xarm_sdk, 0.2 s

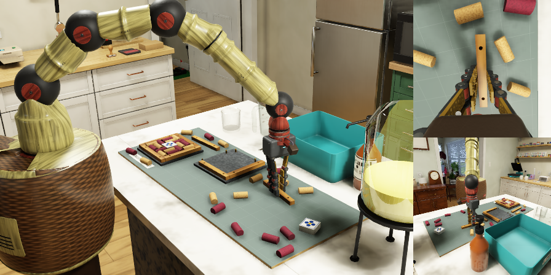R 415 -596 34, 0 0 -100, 85 -53 0, 17. Base. Camera -879 -1191 832, 76 51 -40, 54 -84 -5
arm.set_servo_cartesian([415.2, -596.2, 33.5, -179.9, -0.1, 57.8])
arm.set_gripper_position(111)
base.move(0.0, 0.0, 0.0)

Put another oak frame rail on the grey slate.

arm.set_servo_cartesian([415.6, -596.3, 41.3, -179.9, -0.1, 57.8])
arm.set_gripper_position(80)
base.move(0.0, -0.1, 0.0)
